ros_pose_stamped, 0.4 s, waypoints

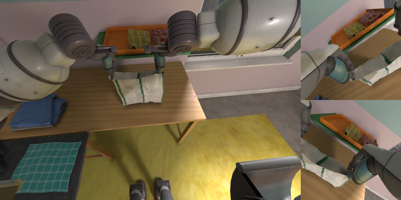R 558 -98 379, 2 1 -100, 100 6 2, 0, tips 23 50 151, 30 69 153, 6 70 153. L 563 138 380, 2 -1 -100, -100 5 -2, 0, tips 22 -52 151, 30 -71 154, 6 -65 152. Base. Head -6 54. Camera 114 -7 748, 58 -6 -81, -10 -100 0
right_pose: {position: {x: 0.5577, y: -0.0984, z: 0.3788}, orientation: {x: 0.687, y: 0.727, z: 0.011, w: 0.004}}
right_gripper: {position: 0.0000}
right_thumb: {thumb_x: 0.0226, thumb_y: 0.0505, thumb_z: 0.1511}
right_index: {index_x: 0.0300, index_y: 0.0693, index_z: 0.1535}
right_middle: {middle_x: 0.0060, middle_y: 0.0700, middle_z: 0.1529}
left_pose: {position: {x: 0.5633, y: 0.1381, z: 0.3801}, orientation: {x: -0.689, y: 0.725, z: -0.011, w: 0.006}}
left_gripper: {position: 0.0000}
left_thumb: {thumb_x: 0.0224, thumb_y: -0.0521, thumb_z: 0.1511}
left_index: {index_x: 0.0299, index_y: -0.0706, index_z: 0.1537}
left_middle: {middle_x: 0.0064, middle_y: -0.0652, middle_z: 0.1515}
base: {forward: 0.0000, left: 0.0000, turn_left: 0.000}
head: {pan: -0.099, tilt: 0.951}

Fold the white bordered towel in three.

right_pose: {position: {x: 0.5387, y: -0.0981, z: 0.4307}, orientation: {x: 0.687, y: 0.727, z: -0.011, w: -0.012}}
right_thumb: {thumb_x: 0.0252, thumb_y: 0.0735, thumb_z: 0.1410}
right_index: {index_x: 0.0291, index_y: 0.0523, index_z: 0.1464}
right_middle: {middle_x: 0.0064, middle_y: 0.0636, middle_z: 0.1500}
left_pose: {position: {x: 0.5439, y: 0.1403, z: 0.4323}, orientation: {x: -0.689, y: 0.725, z: 0.010, w: -0.013}}
left_thumb: {thumb_x: 0.0250, thumb_y: -0.0746, thumb_z: 0.1409}
left_index: {index_x: 0.0289, index_y: -0.0534, index_z: 0.1473}
left_middle: {middle_x: 0.0066, middle_y: -0.0615, middle_z: 0.1496}
head: {pan: -0.097, tilt: 0.951}
